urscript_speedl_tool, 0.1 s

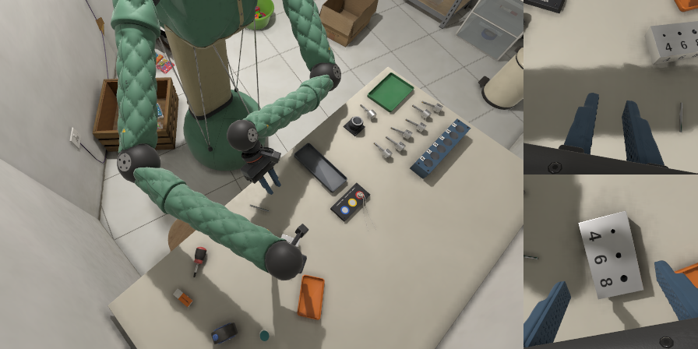R 82 937 171, 9 97 24, 93 0 -37, 86. L 50 913 379, 45 79 -42, -69 0 -72, 26. Camera 1021, 1 91 42, 100 -1 0

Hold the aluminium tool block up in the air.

speedl(in_tool([0.005, 0.004, 0.085, 0.00, 0.00, 0.00]), a=5) # right
rq_move(56) # right
speedl(in_tool([-0.004, -0.001, -0.007, 0.00, 0.00, 0.00]), a=5) # left
rq_move(195) # left
